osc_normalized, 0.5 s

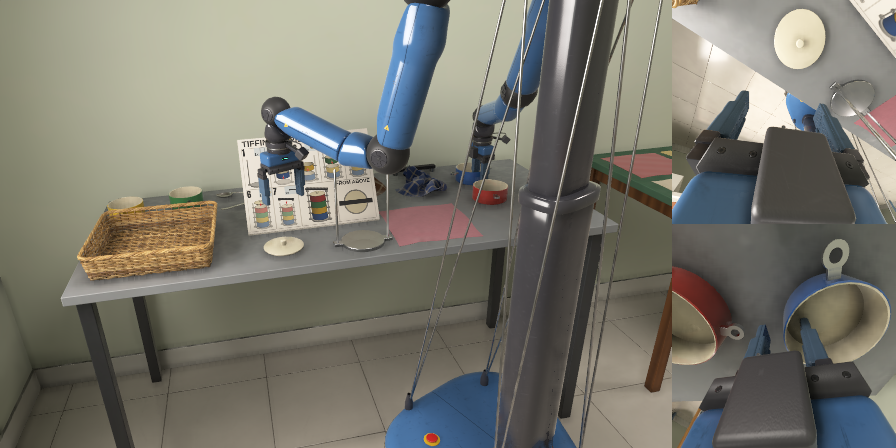R 489 -470 35, 0 0 -100, 96 -29 0, 45. L 448 369 193, 0 0 -100, 0 -100 0, 94. Base. Camera -737 1011 715, 75 -51 -42, -58 -82 -4

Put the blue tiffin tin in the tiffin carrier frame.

[0.002, -0.001, -0.002, 0.000, 0.000, 0.000, 1.00, 0.000, 0.000, 0.000, 0.000, 0.000, 0.000, -1.00, 0.000, 0.000, 0.000]
